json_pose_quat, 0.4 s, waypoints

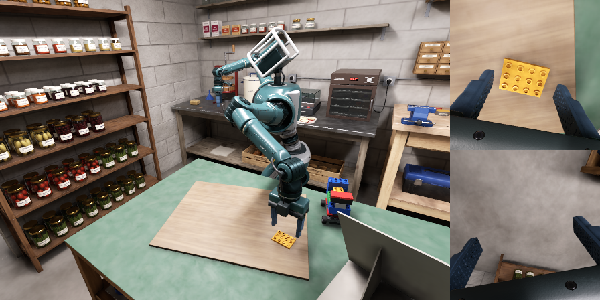R 396 -308 218, 0 0 -100, 0 100 0, 110. L 41 713 58, 1 -1 -100, -84 54 -1, 73. Base. Camera 136 1304 597, 13 -90 -41, -99 -13 -5
{"right": {"position": [0.396, -0.308, 0.218], "rotation": [0.000, 0.000, -1.000, 0.000], "gripper": 0.110}, "left": {"position": [0.041, 0.713, 0.058], "rotation": [0.001, -0.482, 0.876, -0.007], "gripper": 0.073}, "base": [0.000, 0.000, 0.000]}

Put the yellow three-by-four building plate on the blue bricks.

{"left": {"position": [0.041, 0.713, 0.027], "rotation": [0.002, -0.478, 0.878, -0.006]}}
